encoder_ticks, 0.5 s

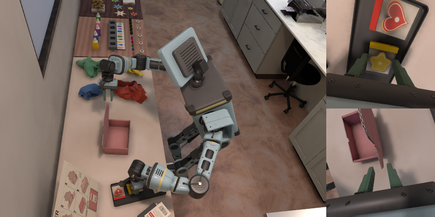R joints 110 25 -57 74 89 -99 -29, 609 -120 212, 4 38 -93, 97 -22 -5, 30. L joints 99 61 -76 96 81 -89 42, 516 385 28, 0 0 -100, 15 -99 0, 60. Torso joints 391. Base. Camera 673 952 1382, -25 -61 -75, -97 23 13
3304,2332,1398,2893,3055,926,1721,30,3177,2746,1184,3141,2967,1041,2528,60,391,0,0,2048

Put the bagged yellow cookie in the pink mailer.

3303,2332,1398,2891,3055,927,1719,30,3277,2641,1205,3093,3008,930,2500,58,392,0,0,2048
